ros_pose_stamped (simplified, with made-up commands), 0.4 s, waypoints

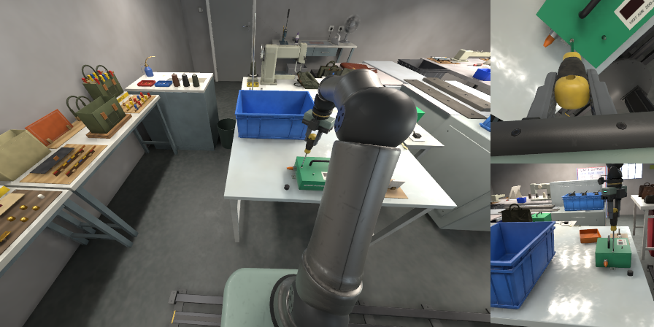R 586 -123 258, 0 0 -100, -70 -72 0, 31. Base. Camera 13 152 704, 69 2 -72, 2 -100 0
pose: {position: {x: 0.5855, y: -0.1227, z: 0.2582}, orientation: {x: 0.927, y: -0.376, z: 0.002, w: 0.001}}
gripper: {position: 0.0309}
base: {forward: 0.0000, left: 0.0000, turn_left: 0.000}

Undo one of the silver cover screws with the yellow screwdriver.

pose: {position: {x: 0.5871, y: -0.1222, z: 0.2584}, orientation: {x: 0.646, y: -0.763, z: 0.001, w: 0.003}}
gripper: {position: 0.0215}
base: {forward: 0.0000, left: 0.0001, turn_left: 0.000}
